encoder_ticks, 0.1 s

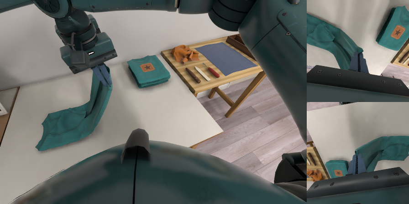R joints 110 -8 -95 76 108 -93 58, 404 106 1040, 4 -11 -99, -42 90 -11, 3. L joints 105 35 -96 82 104 -89 -108, 533 165 1039, 4 -10 -99, 42 -90 10, 4. Torso joints 378. Base. Head -6 52. Camera 104 -7 1300, 62 -6 -78, -10 -100 0
3297,1958,961,2913,3275,992,2704,3,3243,2447,954,2984,3231,1040,816,4,378,0,0,2048,1984,2635

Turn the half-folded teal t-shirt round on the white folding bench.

3335,1942,978,2898,3282,935,2672,0,3264,2481,987,3013,3249,1039,854,0,379,0,0,2048,1985,2635
